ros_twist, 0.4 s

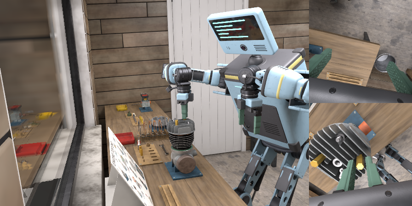R 442 -156 279, 0 0 -100, -76 -65 0, 21. L 389 205 302, 0 -1 -100, 34 94 -1, 110. Base. Camera 1253 959 672, -49 -84 -23, -86 51 -6

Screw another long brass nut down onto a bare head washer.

right_twist: {linear: {x: 0.000, y: 0.000, z: 0.002}, angular: {x: 0.00, y: 0.00, z: 2.19}}
right_gripper: {position: 0.021}
left_twist: {linear: {x: 0.000, y: 0.000, z: 0.000}, angular: {x: 0.00, y: 0.00, z: 0.00}}
left_gripper: {position: 0.110}
cmd_vel: {linear: {x: 0.000, y: 0.000}, angular: {z: 0.000}}
